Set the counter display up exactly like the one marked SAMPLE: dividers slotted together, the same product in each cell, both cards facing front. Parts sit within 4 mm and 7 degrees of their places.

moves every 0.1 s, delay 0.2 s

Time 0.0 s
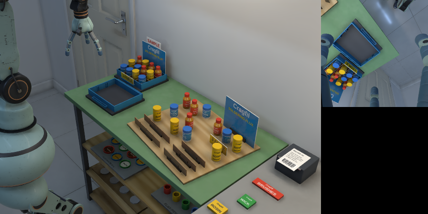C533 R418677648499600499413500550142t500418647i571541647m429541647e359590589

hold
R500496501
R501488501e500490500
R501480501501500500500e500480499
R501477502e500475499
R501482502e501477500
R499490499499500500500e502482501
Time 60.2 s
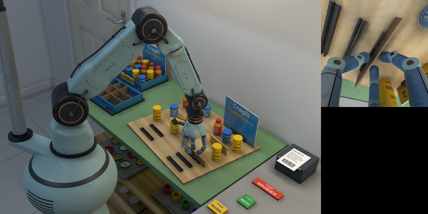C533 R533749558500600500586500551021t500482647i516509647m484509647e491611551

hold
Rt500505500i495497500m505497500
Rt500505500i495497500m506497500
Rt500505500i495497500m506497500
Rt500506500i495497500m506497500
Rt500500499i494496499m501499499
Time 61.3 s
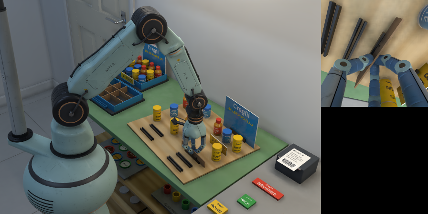C533 R533749558500600500586500551001t500490647i506504646m494504646e491611551

hold
R500499500
R500494500
R500487500
R498477502500499500500
R495469507500498500500
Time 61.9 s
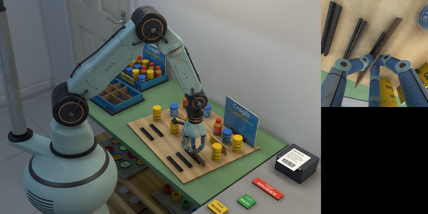C533 R533747558500600500586500551000t500490646i506504646m494504646e490609550

R487467516500494500500
R480469524500488500500
R475476530500484501500
R473483534500483501500
R472490535500483501500
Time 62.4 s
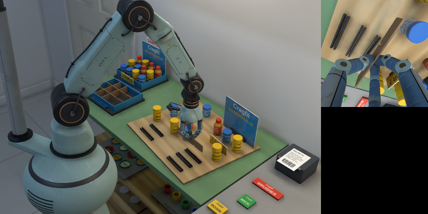C533 R527731566501600500579499562000t500490646i506504646m494504646e476598553

R471493536500482500500
R471496536500482500500
R471498537500483501500
R471499537501483501500
R471499536501482501500
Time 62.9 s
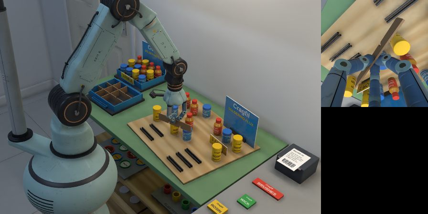C533 R512727586501600499554500584000t500490646i506504646m494504646e466595561

R470500536500482501500
R470500536500483500500
R471500537501483500500
R471500537501482501500
R471500536501482501500
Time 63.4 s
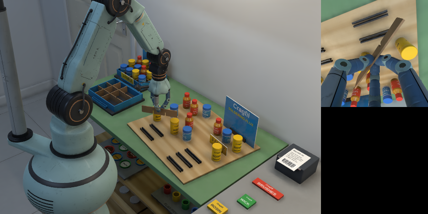C533 R496726606501600499523501597000t500490646i506504646m494504646e458595570

R471500536500483501500
R470500536500483500500
R470500536501482500500
R471500536501482501500
R471501536500483501500
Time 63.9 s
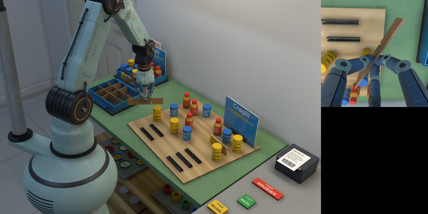C533 R481726627500600499490501599000t500490646i506504646m494504646e451598579

R471502536500483500500
R471503536501482500500
R470504536501482501500
R471506535500483501500
R471510535500483500500
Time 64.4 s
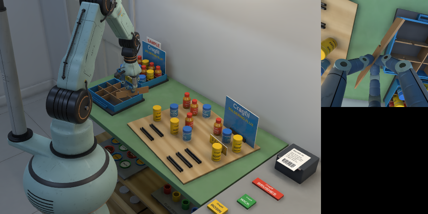C533 R465727647500600499457501590000t500490646i506504646m494504646e445604590

R473515533501484500500
R481520523501489500500
R489521513501495500500
R496514505
hold
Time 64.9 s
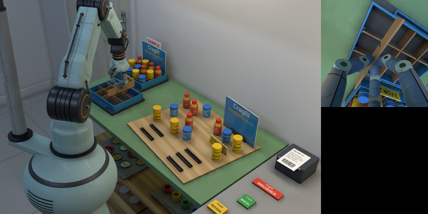C533 R453735663500600499435501576000t500490646i506504646m494504646e440615602

hold
hold
R500501501498499501500
R500503501497499502500
R501505500
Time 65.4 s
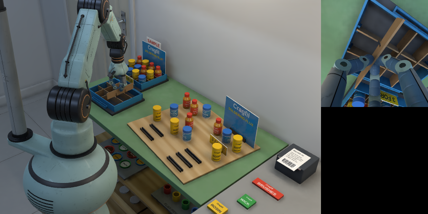C533 R452738664500600499435500576000t500490646i506504646m494504646e440616602

R501505500499500500500
R500505500
R500504500
R501503501
R502502501
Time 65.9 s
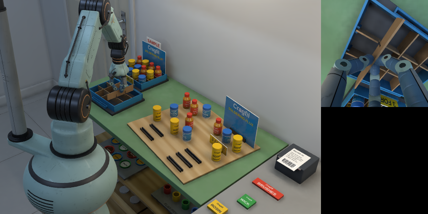C533 R452740664499600496434502575000t500490646i506504646m494504646e440618604

R501503501
R500505500501500499500
R499508500502500498500
R499509499
R499510499501500499500
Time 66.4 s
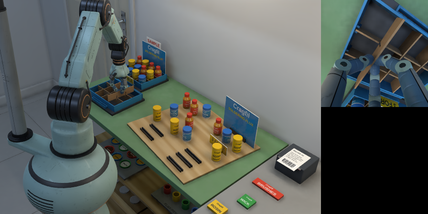C533 R453742664500600497434502575000t500490646i506504646m494504646e440619605

R499510499501500498500
R499509500501500499500
R499508500
R500506500
R500504500
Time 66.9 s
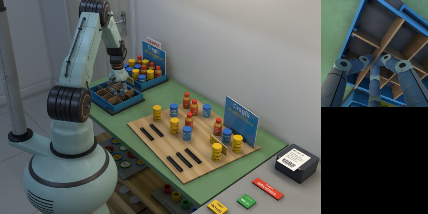C533 R452747664502600499434502575000t500490646i506504646m494504646e440621606

hold
hold
Rt500509496i491494494m510494494
Rt500503499i497498498m503498498
Rt500499500i501500500m499500500
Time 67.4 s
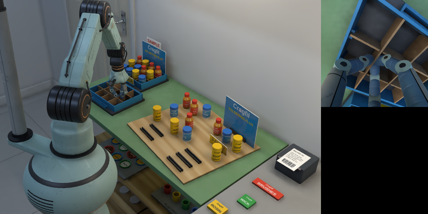C533 R452749664502600499434502575000t500490646i506504646m494504646e440622607

Rt500497500i503501500m497501500
Rt500495500i504502500m496502500
Rt500493499i509504500m493504500
Ri511505501m494503500
Rt500498500i511505501
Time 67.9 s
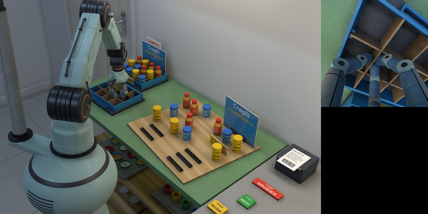C533 R452749664501600499434502575009t500484647i508506645m489507646e440622607

Ri512505503m495502501
Ri512505503
R499500500i512504504m494502501
Ri513504505m494502502
R499500500m494501502
R499500499i512504505m494501502
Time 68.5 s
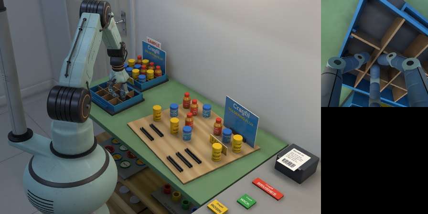C533 R453748664501600499434501575016t500482647i513508644m487509645e440622606

R499500499i512504505
R499500499m495501502
hold
Ri511502504
Ri511502503
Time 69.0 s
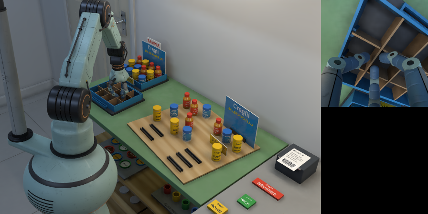C533 R453747664501600499434501575020t500482647i515510647m484509647e440621606

hold
R499501499i511501503
R499496499
R499489498
R504479495500501500500i508501502m500500499
R511471490500503500500m502500499
R523472482500509500500i494499498m503499499
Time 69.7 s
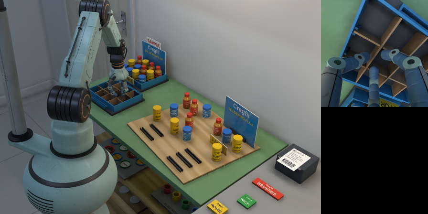C533 R453742663502600499435501576027t500482647i524510650m481510648e440617604

R534478473500515500500i491499497
R539485469500518500500
R540490468499518500500
R540494468499518500500i498499499
R541497467499519500500
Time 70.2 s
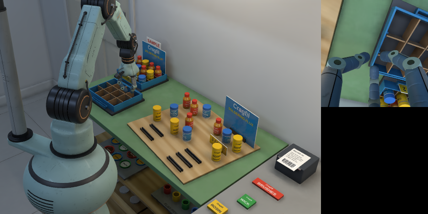C533 R470731649501600500457501590021t500482647i517510647m484509647e448607592

R541498467500519500500
R541500467500518500500
R541500467500518500500
R541500467499519500500
R540500467499519500500
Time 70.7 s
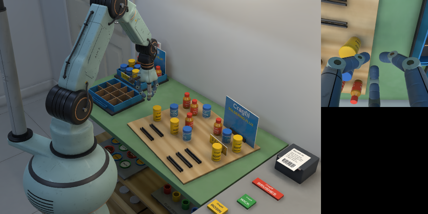C533 R492730630500600500491500600020t500482647i516509646m484509647e459603582

R540501467500518499500
R541500467500518499500
R541500467500518500500
R541500467500519500500
R540500467499519500500
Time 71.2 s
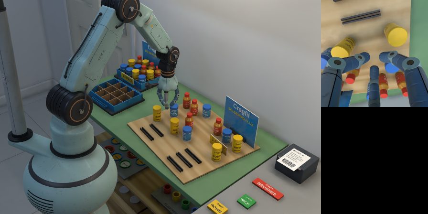C533 R513730612500600500526500597020t500482647i516509646m484509647e469603573

R541500467499518499500
R541500467500518499500
R540501467500518499500
R541501467500519499500
R541502467500519500500
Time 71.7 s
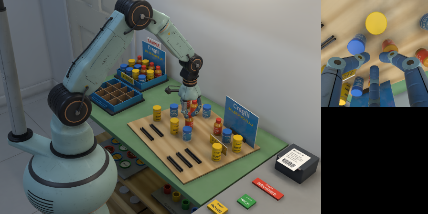C533 R535730593500600500558500582020t500482647i516509646m484509647e481607565

R540503467500518500500
R539506467500518499500
R538509469500517499500
R529514476500513500500
R519517485500507499500
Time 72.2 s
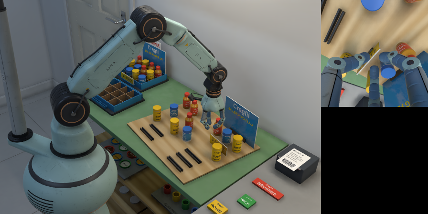C533 R556733575499600500582500557020t500482647i516509646m484509647e493615556

R509512493499503499500
hold
hold
R500500500
R500502500
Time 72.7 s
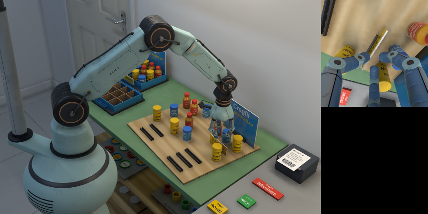C533 R561738570500600500586500551020t500482647i516509646m484509647e497619554

R500511500
R499520500
R500520500
R500515500
R500508500
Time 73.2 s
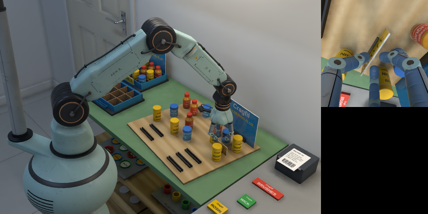C533 R561744570500600500586500551020t500482647i516509646m484509647e499623555

hold
hold
Rt500505500i496498500m504498500
hold
Rt500505500i496498500m505498500
Rt500505500i496497500m505498500
